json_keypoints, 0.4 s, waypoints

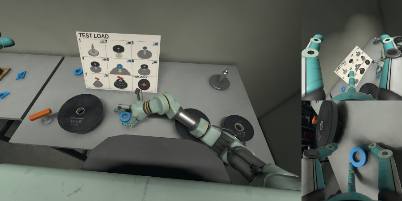R 396 168 28, 3 80 -60, -3 -60 -80, 68, tips 0 -47 146, 34 19 148, -35 19 148. L 304 300 528, 74 -66 -7, -67 -75 -1, 142, tips 0 82 147, 71 -41 147, -71 -41 147. Base. Head 5 56. Camera 94 8 625, 55 4 -83, 8 -100 0
{"right": {"points": [392.1, 72.1, 100.3, 396.8, 194.4, 63.5, 394.6, 141.9, -6.7], "thumb": [0.0, -46.7, 146.4], "index": [34.5, 19.0, 148.0], "middle": [-34.5, 19.0, 148.1]}, "left": {"points": [215.2, 380.1, 536.3, 250.4, 240.0, 527.1, 358.5, 360.7, 529.1], "thumb": [0.0, 82.0, 146.6], "index": [71.1, -41.0, 146.5], "middle": [-71.1, -41.0, 146.5]}, "base": [0.0, 0.0, 0.000], "head": [0.080, 0.978]}

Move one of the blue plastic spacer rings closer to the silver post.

{"right": {"points": [404.3, 50.3, 118.8, 408.9, 168.3, 76.3, 407.0, 124.1, 17.4], "thumb": [0.0, -46.3, 146.5], "index": [29.8, 18.7, 148.1], "middle": [-29.9, 18.6, 148.3]}, "left": {"points": [215.4, 380.2, 536.3, 250.6, 240.1, 526.9, 358.7, 360.9, 529.1]}, "base": [0.0, -0.1, 0.000], "head": [0.081, 0.976]}
